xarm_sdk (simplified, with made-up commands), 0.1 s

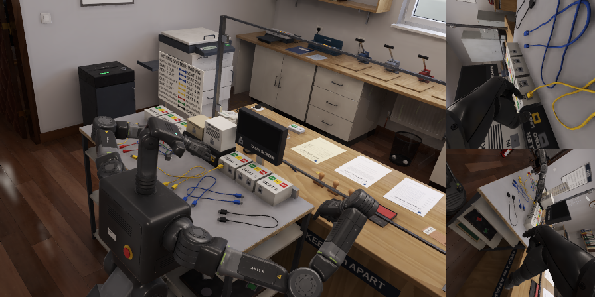R 505 -396 1073, 34 0 -94, 0 100 0, 72, tips 15 -12 123, 15 106 124, 6 44 74, -10 40 66, -22 39 59. L 591 342 957, 72 17 -67, -23 97 -1, 17, tips 15 -24 125, 15 -70 125, 7 -44 71, -10 -41 63, -22 -40 56. Base. Camera -538 -845 1941, 63 60 -49, 72 -69 9
right.set_servo_cartesian([505.5, -395.8, 1073.2, 180.0, 20.0, -180.0])
right.set_gripper_position(636)
right.move_thumb(15.1, -12.3, 123.0)
right.move_index(15.3, 105.6, 123.7)
right.move_middle(6.0, 43.5, 74.2)
right.move_ring(-9.8, 40.0, 66.1)
right.move_little(-21.6, 38.7, 59.4)
left.set_servo_cartesian([591.0, 341.7, 957.4, -179.6, 48.0, -166.3])
left.set_gripper_position(153)
left.move_thumb(15.2, -24.4, 124.6)
left.move_index(15.1, -69.8, 125.5)
left.move_middle(6.7, -43.6, 70.6)
left.move_ring(-9.8, -40.6, 62.9)
left.move_little(-21.7, -39.8, 56.2)
base.move(0.0, 0.0, 0.0)

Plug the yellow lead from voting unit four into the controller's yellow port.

right.set_servo_cartesian([505.9, -395.7, 1073.0, 180.0, 20.0, -180.0])
right.set_gripper_position(635)
right.move_thumb(14.9, -12.0, 123.1)
right.move_index(15.4, 105.7, 124.1)
right.move_middle(5.9, 43.3, 74.6)
right.move_ring(-9.8, 40.1, 66.0)
right.move_little(-21.4, 38.6, 60.0)
left.set_servo_cartesian([570.9, 373.6, 966.4, -180.0, 47.5, -156.8])
left.set_gripper_position(152)
left.move_thumb(14.9, -24.6, 124.8)
left.move_index(15.8, -70.3, 125.5)
left.move_middle(6.6, -43.1, 73.5)
left.move_ring(-9.9, -41.0, 64.2)
left.move_little(-21.6, -40.1, 57.8)
